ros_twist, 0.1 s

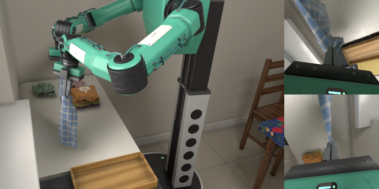R 563 22 1078, 16 10 -98, 97 15 18, 2. L 535 190 1076, 16 3 -99, -87 48 -13, 2. Base. Camera 501 1206 1633, -24 -84 -49, -97 23 7

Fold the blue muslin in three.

right_twist: {linear: {x: 0.017, y: 0.004, z: -0.006}, angular: {x: -0.09, y: -0.03, z: 0.00}}
right_gripper: {position: 0.000}
left_twist: {linear: {x: 0.019, y: 0.003, z: -0.004}, angular: {x: 0.12, y: 0.03, z: -0.70}}
left_gripper: {position: 0.000}
cmd_vel: {linear: {x: 0.000, y: 0.000}, angular: {z: 0.00}}
